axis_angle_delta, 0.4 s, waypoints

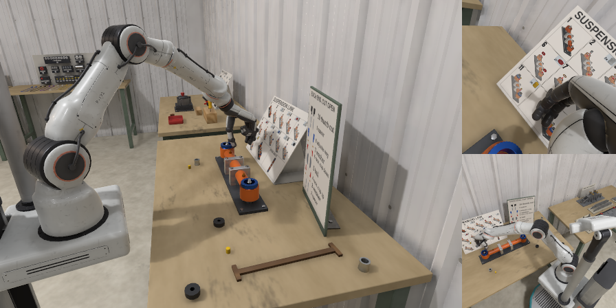R 722 354 99, 0 0 -100, 99 15 0, 59, tips 18 32 175, 34 112 178, 9 112 178, -14 57 93, -30 55 84. Base. Camera 201 -772 549, 36 85 -38, 92 -40 -3

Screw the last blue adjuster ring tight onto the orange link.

position: -5.0 2.3 -0.2; rotation: -0.75 -0.18 0.63 0.5; gripper: 7.4; thumb: 0.2 -1.5 0.1; index: -0.1 0.1 0.0; ring: 0.0 0.0 0.0; little: 0.1 -0.1 -0.1
base: 0.0 0.0 0.0
